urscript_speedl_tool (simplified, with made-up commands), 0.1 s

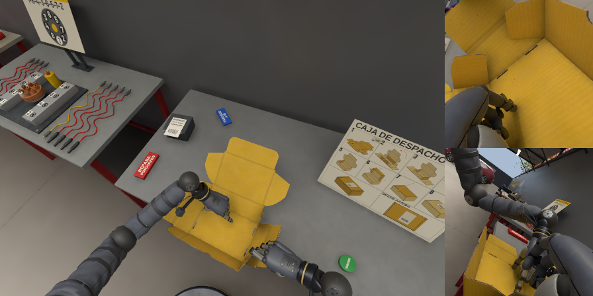R 50 777 90, -48 85 22, -71 -53 47, 26, tips 16 18 107, 16 75 107, 6 44 74, -10 40 66, -21 39 60. L -87 889 267, 2 100 1, -89 1 46, 69, tips 15 12 122, 15 -101 125, 6 -43 74, -10 -40 66, -21 -39 60. Base. Camera 1702, -7 83 55, 100 8 0

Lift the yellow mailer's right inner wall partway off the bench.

right: speedl(in_tool([0.026, 0.179, 0.043, 0.00, 0.00, 0.00]), a=5)
right: rq_move(186)
right: set_thumb([-0.005, 0.009, -0.010])
right: set_index([0.000, 0.000, 0.000])
right: set_middle([0.000, 0.000, 0.000])
right: set_ring([0.000, 0.000, 0.000])
right: set_little([0.000, 0.000, 0.000])
left: speedl(in_tool([0.000, 0.000, 0.000, 0.00, 0.00, 0.00]), a=5)
left: rq_move(112)
left: set_thumb([0.000, 0.000, 0.000])
left: set_index([0.000, 0.000, 0.000])
left: set_middle([0.000, 0.000, 0.000])
left: set_ring([0.000, 0.000, 0.000])
left: set_little([0.000, 0.000, 0.000])
set_base([0.000, 0.000, 0.00])
